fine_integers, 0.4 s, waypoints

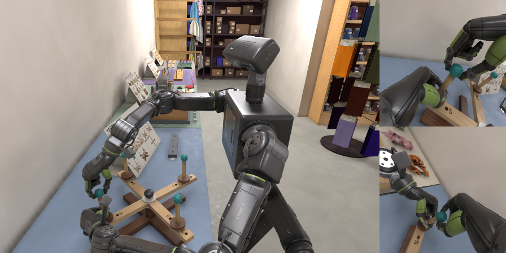R 553 158 231, 1 1 -100, 85 52 1, 10, tips 14 30 124, 17 66 125, 7 45 63, -10 43 56, -22 42 51. L 547 153 155, -19 -88 -43, -98 21 1, 0, tips 16 -40 122, 17 -50 123, 7 -45 63, -10 -43 56, -22 -42 51. Base. Camera 288 811 772, -4 -91 -42, -100 4 1
55286,15785,23136,15370,27361,187,971,1386,3045,12386,1657,6564,12544,680,4469,6300,-999,4256,5570,-2201,4211,5056,54652,15291,15537,13395,-16499,8317,0,1586,-4039,12246,1749,-5026,12309,674,-4466,6298,-993,-4311,5579,-2182,-4178,5057,0,0,0

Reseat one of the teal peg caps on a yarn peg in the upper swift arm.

55211,15654,22802,15394,27353,45,0,1966,6159,11082,2084,3268,11026,681,4472,6292,-1010,4277,5544,-2154,4168,5090,54627,15337,15471,13384,-16484,8304,0,1664,-6849,10818,2159,-2745,10994,671,-4469,6293,-1006,-4336,5570,-2144,-4179,5049,-4,3,0
